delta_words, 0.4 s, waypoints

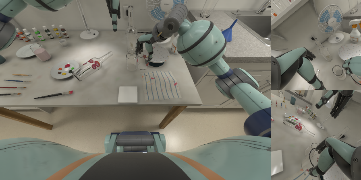R 43 327 423, -1 100 1, -64 -1 77, 67, tips 14 10 124, 20 95 127, 4 89 126, -12 89 122. L -81 190 477, 0 100 0, 1 0 -100, 96, tips 15 12 123, 21 -106 124, 4 -106 125, -13 -107 122. Camera 492, 0 83 55, 100 0 0

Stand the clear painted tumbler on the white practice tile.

R left 70 down 36 near 112 ccw 3 close 15t499514499i500498501m500491499r500500500 L right 0 tipaway 0
